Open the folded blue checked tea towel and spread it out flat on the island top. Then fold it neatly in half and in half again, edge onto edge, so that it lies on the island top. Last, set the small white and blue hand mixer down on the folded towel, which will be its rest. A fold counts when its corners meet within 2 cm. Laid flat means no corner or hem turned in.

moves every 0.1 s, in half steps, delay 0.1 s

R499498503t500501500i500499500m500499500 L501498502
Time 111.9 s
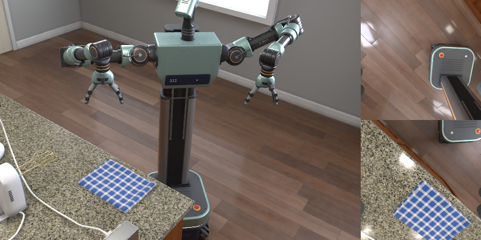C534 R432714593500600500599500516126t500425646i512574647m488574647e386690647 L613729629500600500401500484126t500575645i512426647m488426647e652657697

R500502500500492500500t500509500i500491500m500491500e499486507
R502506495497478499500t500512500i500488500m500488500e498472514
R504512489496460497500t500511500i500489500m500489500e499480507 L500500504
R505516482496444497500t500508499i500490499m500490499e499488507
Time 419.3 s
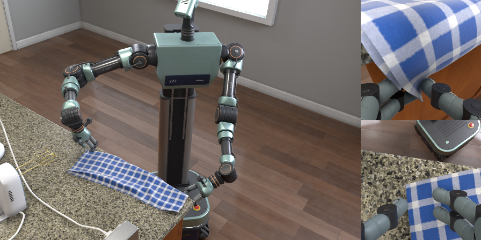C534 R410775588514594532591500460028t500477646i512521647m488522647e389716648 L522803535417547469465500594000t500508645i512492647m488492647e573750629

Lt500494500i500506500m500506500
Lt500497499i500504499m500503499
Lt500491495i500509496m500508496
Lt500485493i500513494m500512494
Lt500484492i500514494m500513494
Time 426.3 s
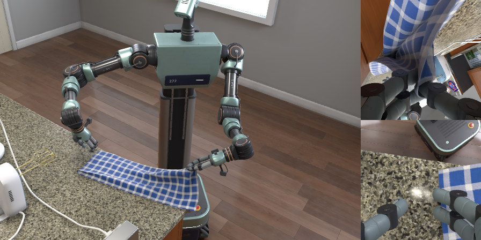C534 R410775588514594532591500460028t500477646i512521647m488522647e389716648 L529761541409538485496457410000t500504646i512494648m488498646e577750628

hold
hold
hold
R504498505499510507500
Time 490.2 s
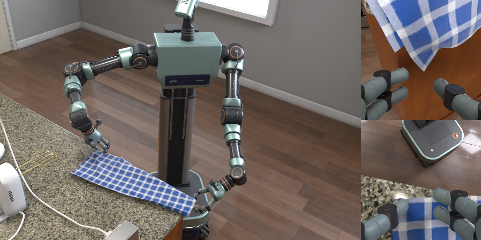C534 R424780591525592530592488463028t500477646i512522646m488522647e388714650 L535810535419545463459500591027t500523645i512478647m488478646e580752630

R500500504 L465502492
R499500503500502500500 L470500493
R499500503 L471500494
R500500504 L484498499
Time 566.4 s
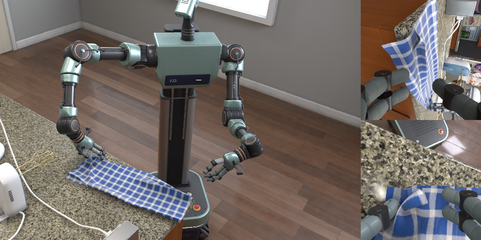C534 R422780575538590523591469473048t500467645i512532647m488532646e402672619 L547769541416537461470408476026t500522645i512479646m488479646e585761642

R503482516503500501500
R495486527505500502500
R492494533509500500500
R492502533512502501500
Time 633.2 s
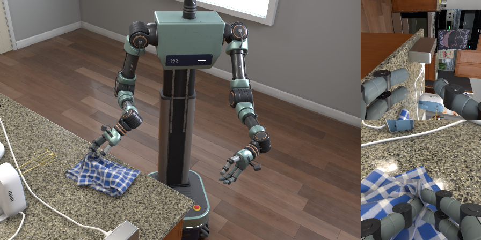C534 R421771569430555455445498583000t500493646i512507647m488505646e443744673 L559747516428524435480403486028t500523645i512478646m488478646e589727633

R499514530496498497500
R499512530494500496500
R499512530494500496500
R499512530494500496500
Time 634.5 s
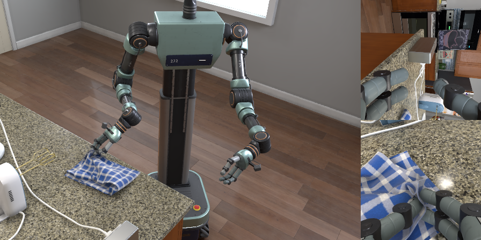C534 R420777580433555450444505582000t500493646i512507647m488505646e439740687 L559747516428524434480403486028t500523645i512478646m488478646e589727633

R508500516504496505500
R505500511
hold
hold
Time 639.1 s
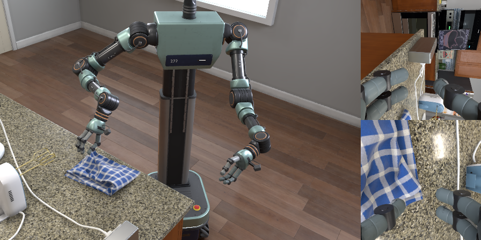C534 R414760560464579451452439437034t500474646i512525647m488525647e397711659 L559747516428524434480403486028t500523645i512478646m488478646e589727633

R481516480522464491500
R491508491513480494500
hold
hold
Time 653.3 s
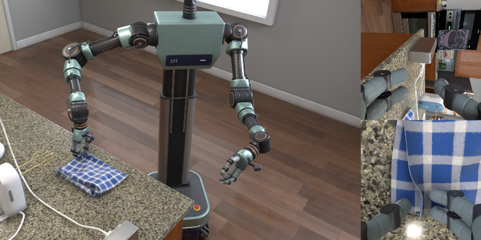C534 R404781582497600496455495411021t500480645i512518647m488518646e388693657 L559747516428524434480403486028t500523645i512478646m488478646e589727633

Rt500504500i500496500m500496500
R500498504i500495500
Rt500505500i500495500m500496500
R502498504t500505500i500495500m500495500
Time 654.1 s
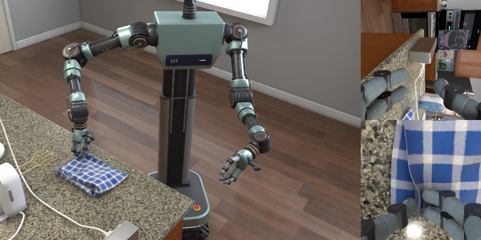C534 R404781582497600496455495411004t500489645i512509647m488510647e389693657 L559747516428524434480403486028t500523645i512478646m488478646e589727633

Rt500504500i500495500m500495500
Rt500504500i500495500m500495500
Rt500505500i500494500m500495500
Rt500506500m500494500
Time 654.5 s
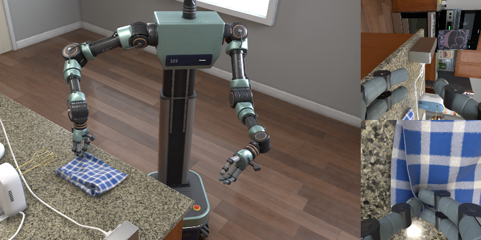C534 R404781582497600496455495411000t500492646i512505648m488506647e389693657 L559747516428524434480403486028t500523645i512478646m488478646e589727633

Rt500503499i500497498m500497499
Rt500508496i500492496m500494497
Rt500512494i500489495m500490495
Rt500515493i500487495m500488495
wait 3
R502496504501500502500
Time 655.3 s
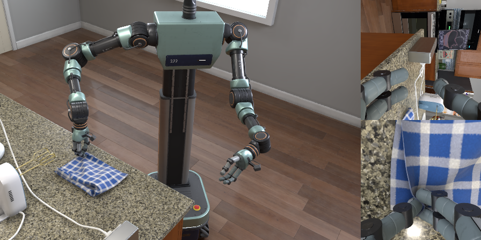C534 R404781582497600496455495411000t500493646i512503648m488504647e389693657 L559747516428524434480403486028t500523645i512478646m488478646e589727633

R503492505503504512500
R505488506506506522500
R508488507502508528500
R509490509497508530500
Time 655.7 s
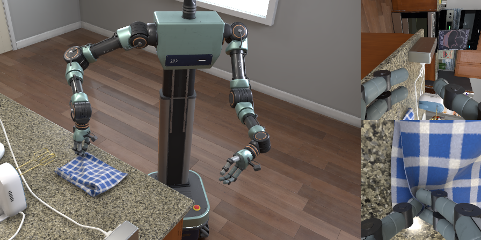C534 R404780583489599498454493412000t500493646i512503648m488504647e391699658 L559747516428524434480403486028t500523645i512478646m488478646e589727633

R508492512489506528500
R506494513484506526500
R504496513478504524500
R506496513475502521500
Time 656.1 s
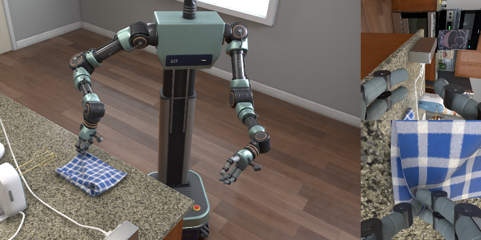C534 R405779584469595493452478415000t500493646i512503648m488503647e395707661 L559747516428524434480403486028t500523645i512478646m488478646e589727633

R506498513473500518500
R506500513473500513500
R504500513471498510500
R503500512470496508500
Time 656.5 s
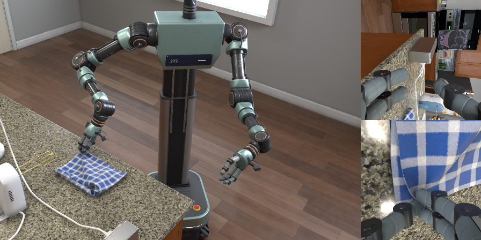C534 R406779586456587476455456422000t500493646i512503648m488503647e395708668 L559747516428524435480403486028t500523645i512478646m488478646e589727633

R503502512470496508500
R505502511472498507500
R504500509484498503500
R502498504494498501500
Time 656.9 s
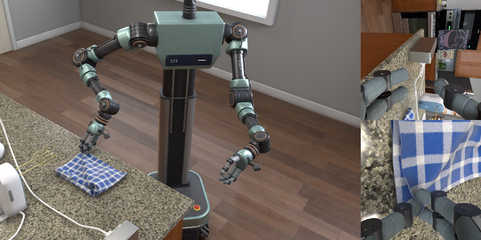C534 R406779588452577457460438433000t500493646i512502648m488503647e395707676 L559747516428524435480403486028t500523645i512478646m488478646e589727633

R501498502
hold
hold
R506496499
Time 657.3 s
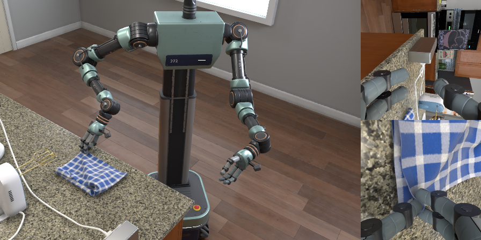C534 R407780588453575454461436434000t500493646i512502648m488503647e395706677 L559747516428524435480403486028t500523645i512478646m488478646e589726633

R512496497
R510498497
R504498500
hold
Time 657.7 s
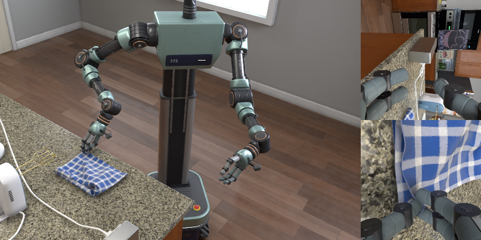C534 R408780587453575455461436434000t500493646i512502648m488503647e397710678 L559747516428524434480403486028t500523645i512478646m488478646e589727633

hold
R500496500
R497494499t500508495i500495496m500495496
R497492499t500498498i500506499m500505499
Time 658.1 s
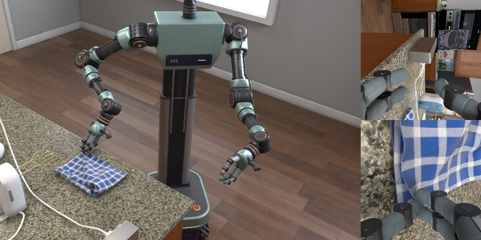C534 R408779586453575455461436434000t500493646i512502648m488503647e397710678 L559747516428524434480403486028t500523645i512478646m488478646e589727633

R497492499t500491499i500513499m500512499
R500492500t500489500i500513500m500513500
R504490503i500510500
R511486513t500496500i500504500m500504500
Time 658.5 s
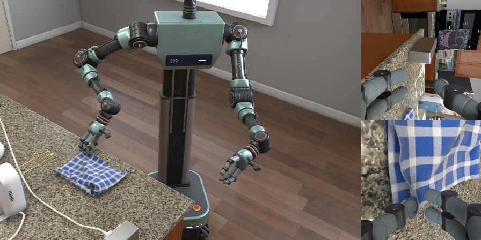C534 R407778586453575454461436434012t500484645i512514646m488514646e396708677 L559747516428524434480403486028t500523645i512478646m488478646e589726633

R520484523t500499500m500501500
R530482530
R535478530t500501500
R536476523
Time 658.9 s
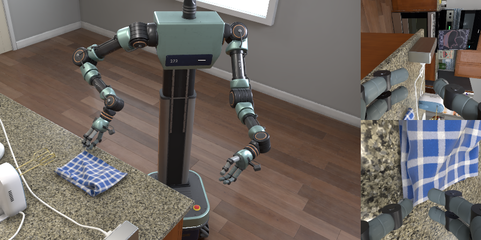C534 R412775590453575454461436434017t500482645i512516646m488516646e395706678 L559747516428524434480403486028t500523645i512478646m488478646e589727633

R532478516
R520486508
hold
hold
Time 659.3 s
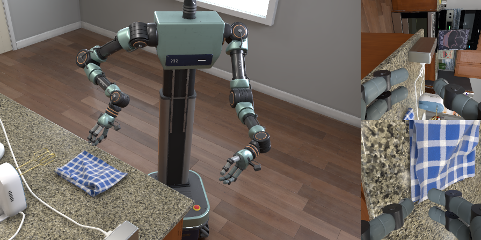C534 R417772593453575455461436434016t500483645i512516646m488516646e398710681 L559747516428524434480403486028t500523645i512478646m488478646e589726633

R501498502
hold
R500496500502502499500
R489496492510504497500
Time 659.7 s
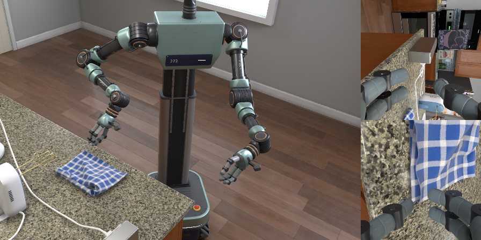C534 R417772593453576455461436434016t500483645i512516646m488516646e398710681 L559747516428524434480403486028t500523645i512478646m488478646e589726633

R479498484520504495500
R469500477526506494500
R465498475530508492500
R467498474530508492500
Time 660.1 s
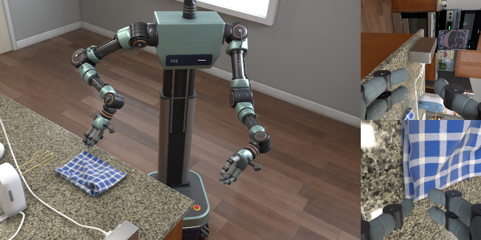C534 R412772589454583469455448427016t500483645i512516646m488516646e394706672 L559747516428524434480403486028t500523645i512478646m488478646e589726633

R469502477530508492500
R476514483525508492500
R484524490522506494500
R494528496516504497500
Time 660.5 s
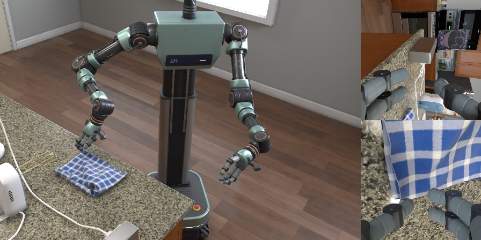C534 R406775584458590489448467421016t500483645i512516646m488516646e396710663 L559747516428524434480403486028t500523645i512478646m488478646e589727633

R500524500508502498500
R501514502
R502504504500500500500
hold
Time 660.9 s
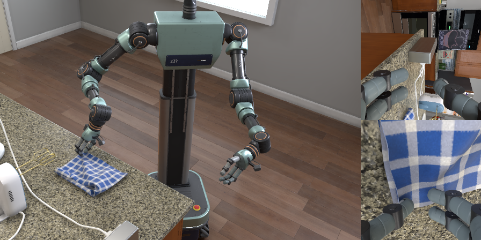C534 R406779584460591495447473420016t500483645i512516646m488516646e403718661 L559747516428524434480403486028t500523645i512478646m488478646e589727633

hold
hold
R501502502
R501506502
R501508502500498500500
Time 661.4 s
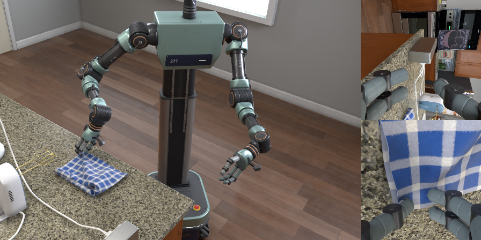C534 R405780584460591496447473420016t500483645i512516646m488516646e403719662 L559747516428524434480403486028t500523645i512478646m488478646e589727633

R501508502
R501506502
R501496502t500498501
hold
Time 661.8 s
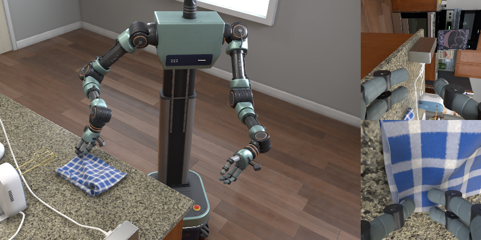C534 R406781584460591495448473419014t500485645i512516646m488516646e404720662 L559747516428524434480403487028t500523645i512478646m488478646e589727633

hold
hold
hold
Rt500498500
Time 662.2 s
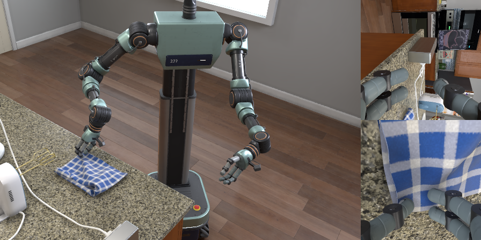C534 R405781584460591495448473419015t500484645i512516646m488516646e404720662 L559747516428524434480403486028t500523645i512478646m488478646e589727633

Rt500494500i500504500m500503500
R501484502t500484500i500512500m500512500
R501466502500502500500t500473500i500520500m500520500
R500448496495512498500t500476499i500518500m500518500
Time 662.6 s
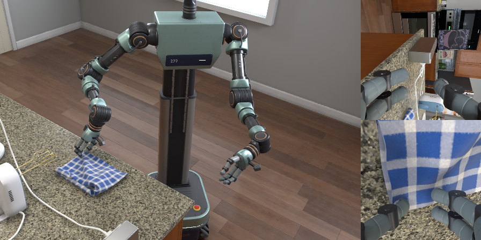C534 R406779584460591495447473419032t500474645i512523647m488523646e403719662 L559747516428524434480403486028t500523645i512478646m488478646e589727633

R501438488488522497500t500490500m500512500
R503440483485530496500t500500501
R502446481482534495500t500503500
R501452479481534494500
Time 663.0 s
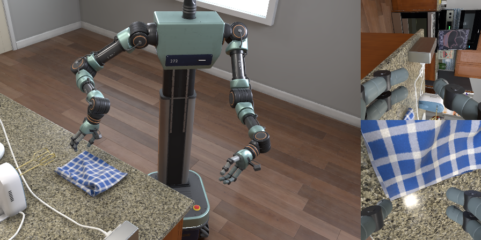C534 R406767580461592494434468433061t500459646i512537646m488537646e397711657 L559747516428524434480403486028t500523645i512478646m488478646e589727633

R501454479481534494500t500501500
R502456481482532495500
R501462484485528496500
R501476493492518497500
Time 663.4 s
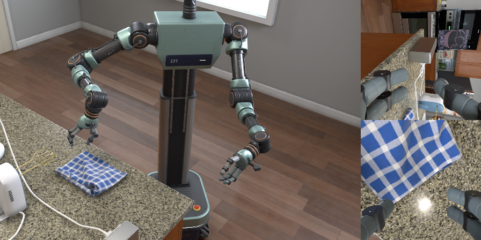C534 R406758575463592491419463455060t500460646i512537646m488538646e394704653 L559747516428524434480403486028t500523645i512478646m488478646e589727633

R500488500
hold
hold
R492500493488510503500
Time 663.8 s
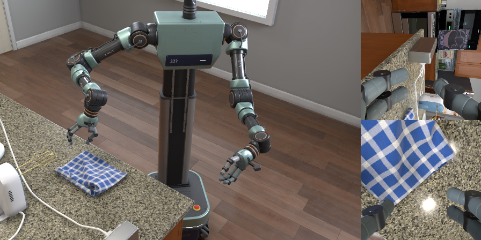C534 R406756574463593491416463461060t500460646i512537646m488538646e393703652 L559747516428524434480403486028t500523645i512478646m488478646e589727633

R481502483478522506500
R472506478472532507500
R467508478470536508500
R466510481469536509500
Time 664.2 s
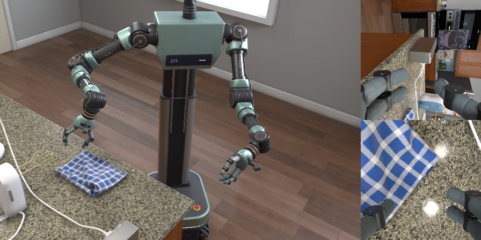C534 R401758570457589484412455483060t500460646i512537646m488538646e394704653 L559747516428524434480403486028t500523645i512478646m488478646e589727633

R464510482466536508500
R465514484464534509500
R464516486464532509500
R464520491461528506500
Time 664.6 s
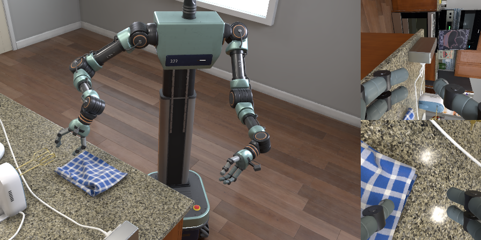C534 R393761565447581476415450518060t500460646i512537646m488538646e396708654 L559747516428524434480403486028t500523645i512478646m488478646e589727633

R463522492458524505500
R465524492456518501500
R467528496454514498500
R470526499460508495500
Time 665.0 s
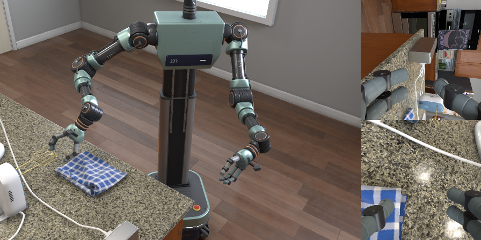C534 R384766562440570461422459547060t500460646i512537646m488538646e397710659 L559747516428524435480403486028t500523645i512478646m488478646e589727633

R478520500470502493500
R489510501482500495500
R498502501
hold
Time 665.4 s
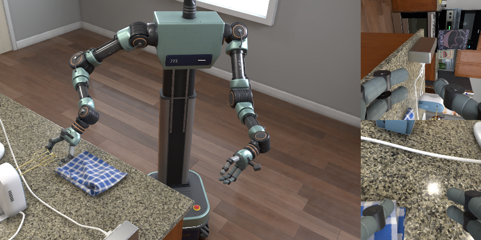C534 R380770562442564450422472555060t500460646i512537646m488538646e394707664 L559747516428524435480403486028t500523645i512478646m488478646e589727633

hold
R497506504
R492518502502500499500
R493526499
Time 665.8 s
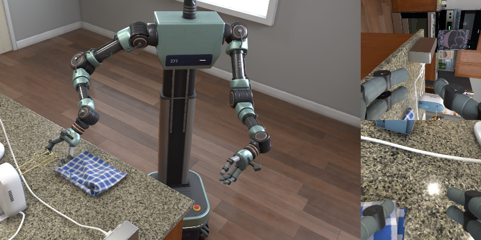C534 R379772561442564450422471555060t500460646i512537646m488538646e395707664 L559747516428524434480403486028t500523645i512478646m488478646e589727633

R496526497
R500516500
hold
hold
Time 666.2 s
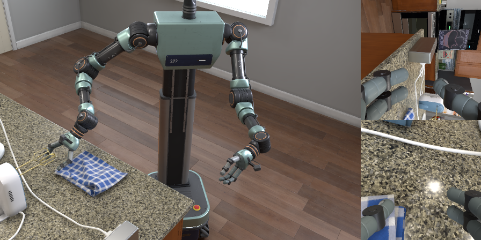C534 R378777561442565450421471555060t500460646i512537646m488538646e399713664 L559747516428524434480403486028t500523645i512478646m488478646e589727633

hold
R502500504
R502506504
R503508501
R503508501
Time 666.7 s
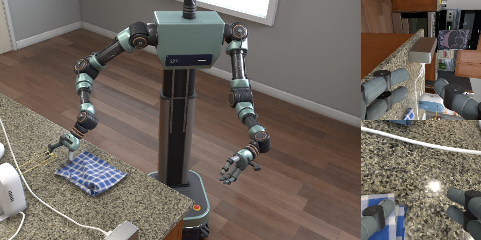C534 R378777561442565450421472555060t500460646i512537646m488538646e399714664 L559747516428524434480403486028t500523645i512478646m488478646e589727633

R501508502
R502508504
R502506504
hold
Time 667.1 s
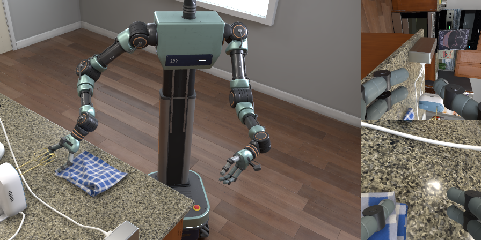C534 R379780561442565450421471555059t500461646i512537646m488538646e401717665 L559747516428524434480403486028t500523645i512478646m488478646e589727633

R501496502
R499496503
hold
hold
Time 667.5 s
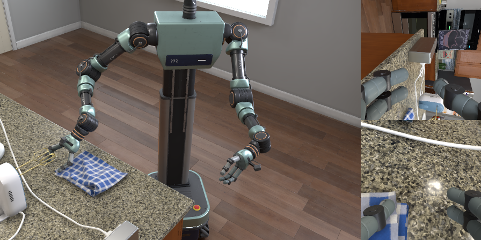C534 R379780560442565450421472555059t500461646i512537646m488538646e401717664 L559747516428524434480403486028t500523645i512478646m488478646e589727633

hold
Rt500499500
R502494504t500493500i500506500m500506500
R504478505500506500500t500482499i500514500m500514500
R509460505500510500500t500471498i500522500m500522500
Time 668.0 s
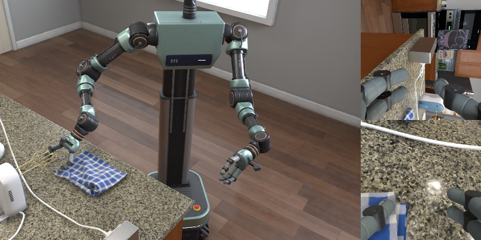C534 R379779561442565450421472555062t500460646i512539647m488539646e401716665 L559747516428524434480403486028t500523645i512478646m488478646e589727633

R518442505500514500500t500473499i500526500m500526500
R529428504499516498500t500481501i500524500m500523500
R540426500497514495500t500492501
R548428494496512491500t500497501m500507500
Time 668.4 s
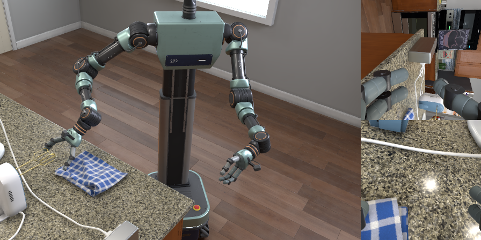C534 R382769561438565456427472562122t500429645i512567647m488567647e398712662 L559747516428524434480403486028t500523645i512478646m488478646e589727633

R555434489494510487500t500497500m500502500
R556434486493508486500t500499500
R549432481493506486500
R538426477494506487500
